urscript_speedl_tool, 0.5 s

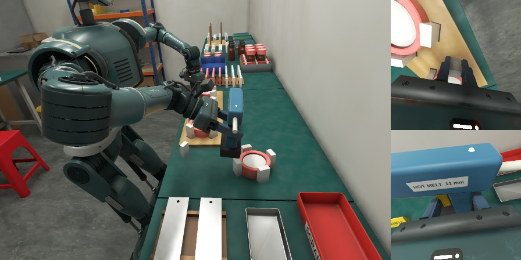R 89 336 537, 86 50 -10, -11 0 -99, 57. L -33 462 1087, 2 100 -1, -64 2 77, 24. Base. Camera 513, -4 52 85, 100 8 0

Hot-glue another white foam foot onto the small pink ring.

speedl(in_tool([0.000, 0.000, 0.000, 0.00, 0.00, 0.00]), a=5) # right
rq_move(128) # right
speedl(in_tool([-0.007, -0.001, 0.012, 0.00, 0.00, 0.00]), a=5) # left
rq_move(202) # left
set_base([0.000, 0.000, 0.000])
